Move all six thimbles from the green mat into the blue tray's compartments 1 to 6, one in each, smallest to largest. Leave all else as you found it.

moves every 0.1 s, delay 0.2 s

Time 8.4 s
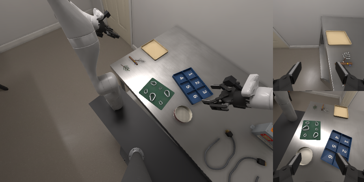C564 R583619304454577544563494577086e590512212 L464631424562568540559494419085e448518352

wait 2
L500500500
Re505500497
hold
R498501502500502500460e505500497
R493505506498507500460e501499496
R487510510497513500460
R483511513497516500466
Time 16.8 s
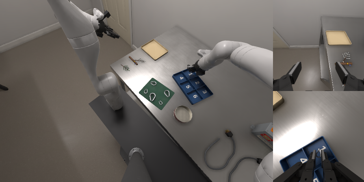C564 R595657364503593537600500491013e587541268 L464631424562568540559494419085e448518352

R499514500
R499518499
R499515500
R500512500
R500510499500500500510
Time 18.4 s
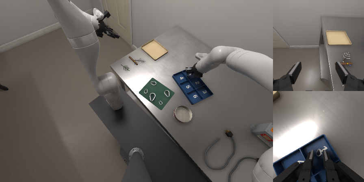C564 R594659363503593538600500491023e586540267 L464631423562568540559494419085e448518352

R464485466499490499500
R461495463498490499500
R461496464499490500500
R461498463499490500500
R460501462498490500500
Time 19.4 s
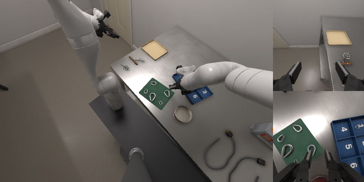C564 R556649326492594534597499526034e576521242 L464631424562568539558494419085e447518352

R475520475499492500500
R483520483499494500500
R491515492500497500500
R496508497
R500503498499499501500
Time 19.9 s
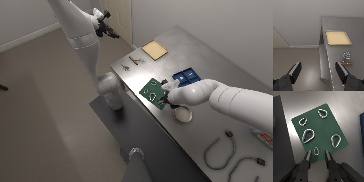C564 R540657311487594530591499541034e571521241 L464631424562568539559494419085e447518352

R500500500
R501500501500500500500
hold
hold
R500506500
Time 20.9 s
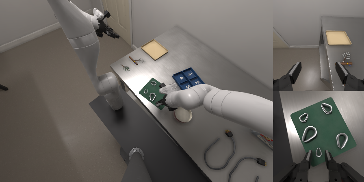C564 R539663311486594530591500542034e569523245 L464631424562568540559494419085e448518352

hold
hold
R500500500500500500490
R500500500500500500466
hold
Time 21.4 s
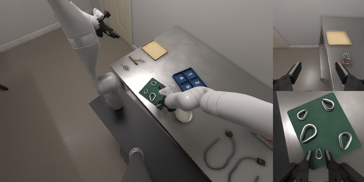C564 R539666310486594530591500542034e569525248 L464631424562568540559494419085e448518352

hold
hold
hold
R501501500
hold
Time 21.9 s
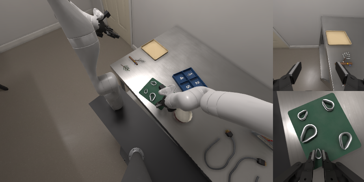C564 R539666310486594530591500542016e569525247 L464631424562568540559494419085e448518352

hold
R502492500
R504481502500501500500
R512469509501504500500
R524467514500507500500
R534473519500509500500
R540482522500510500500
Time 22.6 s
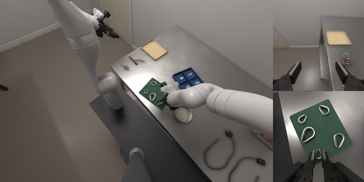C564 R541659312487594531592499539016e571521242 L464631423562568540559494419085e448518352

R543490524500510500500
R545494525501510501500
R544499524501510501500
R544500525501510500500e508507512
R545500526501510499500e507508514
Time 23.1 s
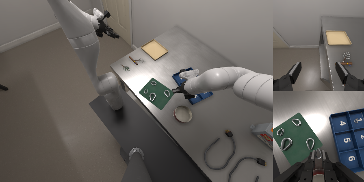C564 R564649324493594533598500522016e580520240 L464631423562568540559494419085e448518352

R545501525500510499500
R545502524501511500500
R543505524501510500500
R538510521501509500500
R531515517501508500500
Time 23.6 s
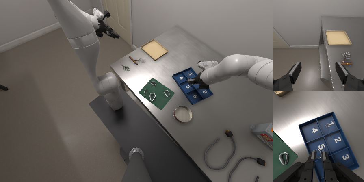C564 R589649338499594535600500502016e586525248 L464631423562568540559494419085e448518352

R519515510501505500500
R511512506501503499500
R505506503
hold
R499499500500500500500
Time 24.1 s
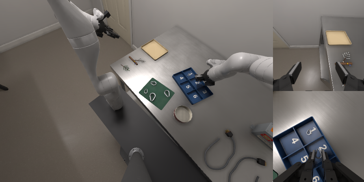C564 R603656346504593536599500490016e591532257 L464631424562568540559494419085e448518352

hold
R500501500
R500507500
R500514500
R500517499
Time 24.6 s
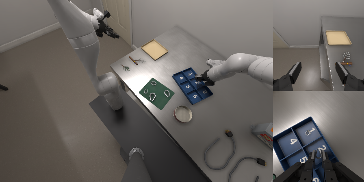C564 R603657346504593536599500489016e591532257 L464631424562568540559494419085e448518352

R500516499
R500512500
R500509500500500500510
R500504500
hold
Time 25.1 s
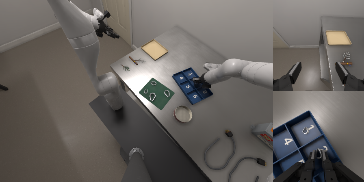C564 R603665346504593536599500489016e592535261 L464631423562568540559494419085e448518352

hold
hold
hold
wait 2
R500489500
R497477500
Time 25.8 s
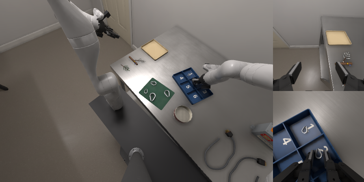C564 R603666346504593536599500489026e592536262 L464631424562568540559494419085e448518352

R485467499
R470468494499500500512
R457475492
R451486491500499500500
R448495490
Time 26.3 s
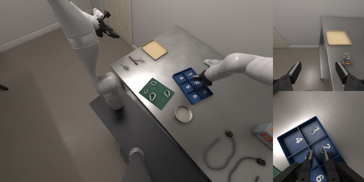C564 R597653345504593536599500489026e587530255 L464631424562568540559494419085e448518352

R447496491
R447499491
R447501490
R447500491
R447500491499499500500
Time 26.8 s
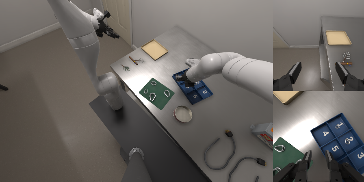C564 R568649340503593536600500490038e570526249 L464631424562568540559494419085e448518352

R446501491
R447502491
R447503491
R450506492
R456515491
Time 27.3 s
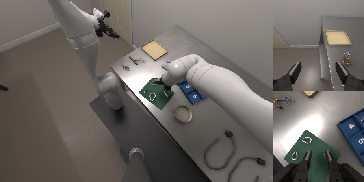C564 R538649334503594535600501491038e553527246 L464631424562568540559494419085e448518352

R465520494
R478520496
R487514498500499500500
R495507500
R498503500
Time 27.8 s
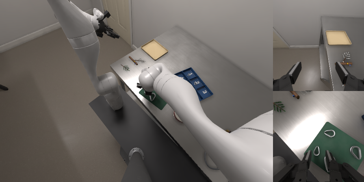C564 R517657330503594535600500491038e538532246 L464631423562568540559494419085e448518352

hold
hold
R501506500
R501512500
R501515499
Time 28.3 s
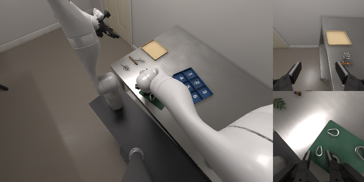C564 R515659330503594535600500492038e537534247 L464631424562568540559494419085e448518352

R500512500
R500511500
R500508500
hold
hold
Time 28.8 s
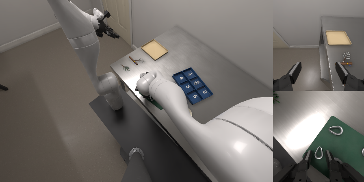C564 R516666330503594535600500492038e535536249 L464631424562568540559494419085e448518352

R500500499500500500462
hold
hold
hold
hold
hold
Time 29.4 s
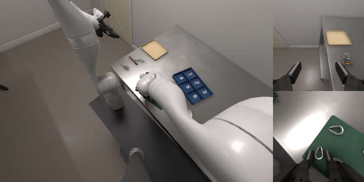C564 R515666330503594535600500492028e535537250 L464631424562568540559494419085e448518352

hold
hold
R501491500
R504480500
R515469501
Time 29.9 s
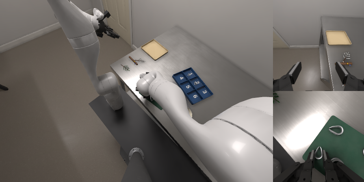C564 R516666330503594535600500492020e535537249 L464631424562568540559494419085e448518352

R528468500
R539473500500499500500
R545482499
R549491498
R550494499500499501500
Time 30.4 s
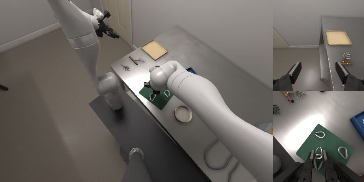C564 R530651330503593535600500493020e546528244 L464631424562568540559494419085e448518352

R550498498
R551499498499499500500e528494499
R550500498
R552500499
R551500499
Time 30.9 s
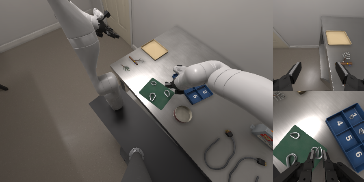C564 R558649329502594535600500494020e563523242 L464631424562568539559494419085e448518352

R550500499500499500500
R550500499
R551501498500499501500
R551503499
R549505499499499500500
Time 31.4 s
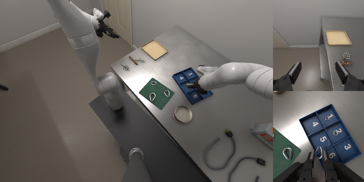C564 R586649329502594535600500495020e580521242 L464631424562568539559494419085e448518352

R542510499
R534515499
R523516499
R514512500501500500500
R505506500
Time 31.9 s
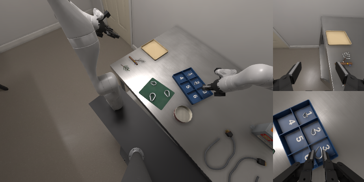C564 R609654328501594534600500497020e596524244 L464631423562568539559494419085e447518352

R501502500
hold
hold
R501507499
R501514499
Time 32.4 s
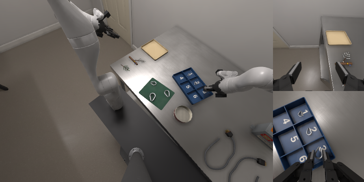C564 R612657328501594534600500497020e600526246 L464631424562568540559494419085e448518352

R501518498
R500516500
R500512500
R500509500500499500510
hold
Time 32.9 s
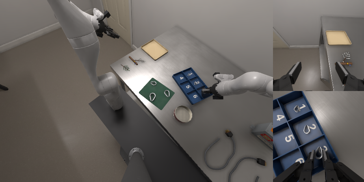C564 R612665328501594534600500497020e602529250 L464631423562568540559494419085e448518352

hold
hold
hold
hold
hold
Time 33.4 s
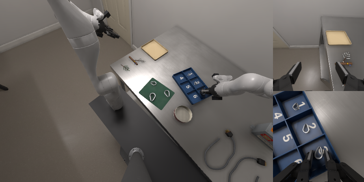C564 R612666328501594535600500498030e603530251 L464631424562568540559494419085e448518352

hold
R500491500
R498480500
R488469504500496500500
R474468506500491500512
R462474509500487500500
R455485510500484500500
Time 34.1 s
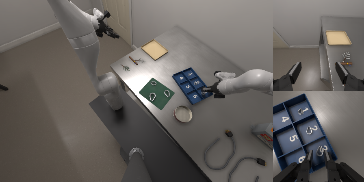C564 R610658328500594535600500500030e600526246 L464631424562568540559494419085e447518352

R451492511500483500500
R450495512500483500500
R450499512500483501500
R450501511500484501500
R450500511500484500500
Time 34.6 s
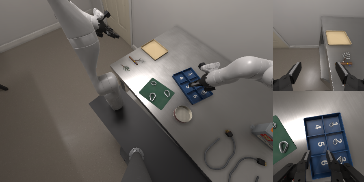C564 R585649334490594534596500529042e595525245 L464631424562568540559494419085e448518352

R449500511501483500500
R451501511501483501500
R450501512500484501500
R450504511500484500500
R452508510500483500500
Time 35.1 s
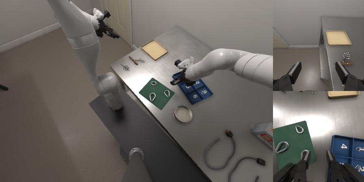C564 R557649340479593529581500558042e591530254 L464631424562568540559494419085e448518352

R461515509500485501500
R470519508501488501500
R480519504501492500500
R489513502501495500500
R496507501
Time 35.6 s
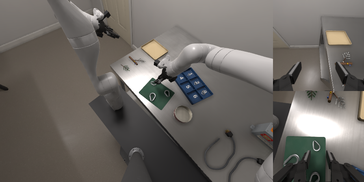C564 R533656345471593521560500580042e585541268 L464631423562568540559494419085e448518352

R500503501
hold
hold
hold
hold
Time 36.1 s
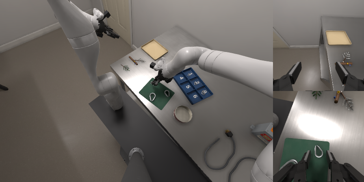C564 R531659346471593521558500582042e585542270 L464631424562568540559494419085e448518352

R500505500
R501511500
R501516499
R500514500
R500510500
R500507500
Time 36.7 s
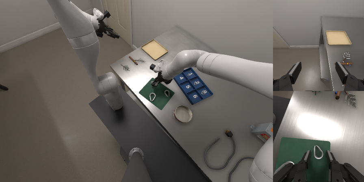C564 R531664346471593521558500582042e585544271 L464631424562568540559494419085e448518352

hold
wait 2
R500500500500500500460
R500500500500500500460
R500500500500500500460
hold
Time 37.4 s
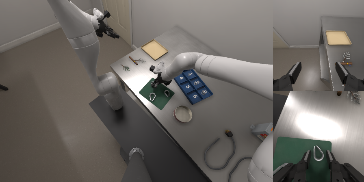C564 R531666346471593521558500582042e585546273 L464631424562568540559494419085e448518352

R500500500500500500460
hold
hold
hold
hold
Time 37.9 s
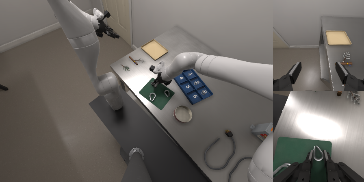C564 R531666346470593521558500582025e585546273 L464631424562568540559494419085e448518352

hold
R502491500
R504481501500501500500e499490491
R509473503500507500500e497484485
R515475503499513500500e496483483
R522478504500516500500e497483483
R526482506500517500500e497485484
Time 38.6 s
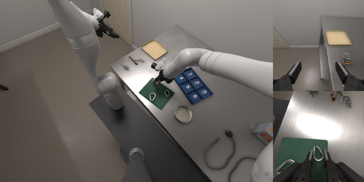C564 R534658347472593523564500577025e584540267 L464631424562568540559494419085e448518352

R528487506500518500500
R529490506500518500500
R530494506500517500500
R531497507500517499500
R532500506500518499500
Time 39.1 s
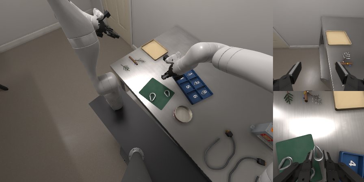C564 R548650349480593530584500554025e583534261 L464631424562568540559494419085e448518352

R531500506501518500500
R531502506501518500500
R531505506500517499500
R528510505500517499500
R526514505500517500500
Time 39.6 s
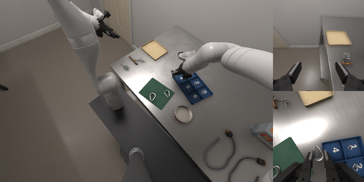C564 R565650353491593536598501522025e581532259 L464631424562568540559494419085e448518352

R519514503500513500500
R512511502500508499500
R504507501
hold
hold
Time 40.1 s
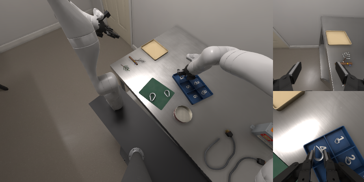C564 R578656355501593537600500496025e577535262 L464631424562568540559494419085e448518352

R501499500
R500501500
R499506501
R498513500
R498517500
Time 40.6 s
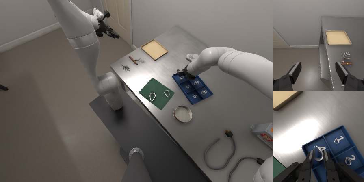C564 R578658356502593536600500496025e577536263 L464631424562568540559494419085e448518352

R499516500
R500513500
R500509500501500500510
hold
hold
